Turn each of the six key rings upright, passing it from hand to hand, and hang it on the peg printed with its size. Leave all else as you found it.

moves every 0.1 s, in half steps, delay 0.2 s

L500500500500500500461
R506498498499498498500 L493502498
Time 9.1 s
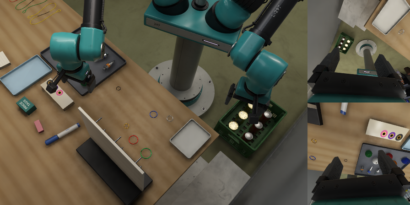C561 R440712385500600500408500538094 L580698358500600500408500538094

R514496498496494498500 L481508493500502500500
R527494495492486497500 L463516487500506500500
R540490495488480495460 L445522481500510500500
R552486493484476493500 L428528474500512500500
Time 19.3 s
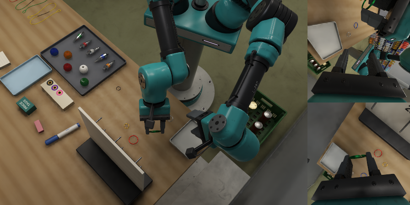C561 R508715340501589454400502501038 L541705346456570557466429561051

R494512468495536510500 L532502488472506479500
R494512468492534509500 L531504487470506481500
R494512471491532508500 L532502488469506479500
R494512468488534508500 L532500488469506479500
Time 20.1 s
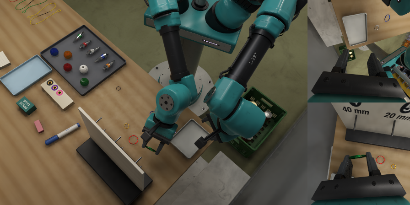C561 R505720327467581452414494550038 L555705340485596522459474587051

R496510474484526506500 L526498491476504484500
R496508477485522505500 L519500492481504487500
R494506481487518503500 L516498494487502490500
R497504487491512502500 L510500497489502493500
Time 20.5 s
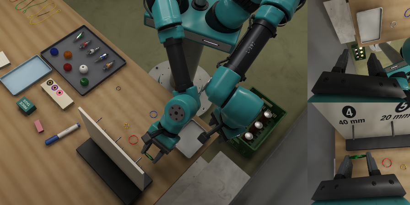C561 R504722321453573451426498567038 L560705338497600504460495592051

R499500493496506501500
R500502497 L500500500
hold
hold
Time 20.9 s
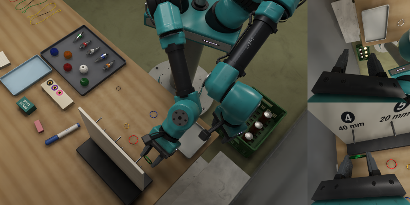C561 R503723319450571451430500571038 L562705338500600500461500592051

R494500492
R486500483
R476502475
R473502468
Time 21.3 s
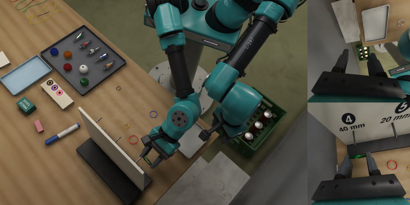C561 R502723317450571451430500571038 L562705338500600500461500592051

R473502468
R474502472
R482508482
R491514489
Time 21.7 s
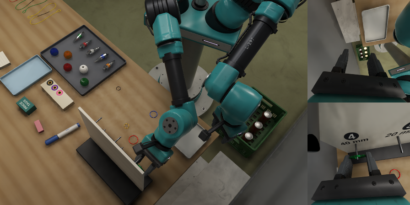C561 R496723311450571451430500571038 L562705338500600500461500592051

R496508495
hold
hold
hold
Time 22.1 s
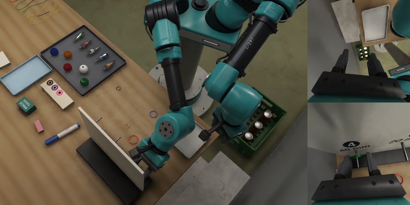C561 R495725309450571450430500571038 L562705338500600500461500592051

R500502500500500500512
hold
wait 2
R505500506
R513498512
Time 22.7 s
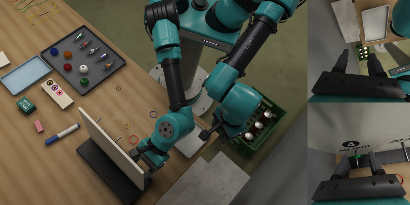C561 R494725309450571450430500571050 L562705338500600500461500592051

R525496529
R537496550502498499500
R526486567506492498500 L494502500
R496476582512482495500 L484506500
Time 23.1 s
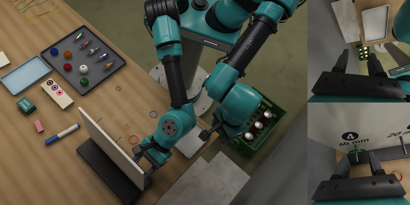C561 R499725314450571450430500571050 L562705338500600500461500592051

R471466586515476493500 L464512504
R459462588515474493500 L443518507
R458462586518474493500 L424524507
R458462586518472493500 L413528506
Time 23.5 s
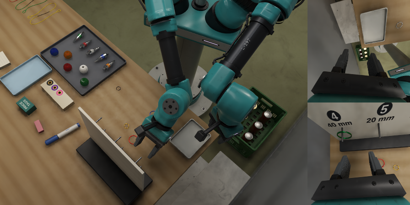C561 R497719332459576450420497560050 L556707338500600500461500592051

R458462586516472491500 L406530507
R456462587518474493500 L404530508
R458460589518474493500 L404528508
R458462586518474493500 L404528508
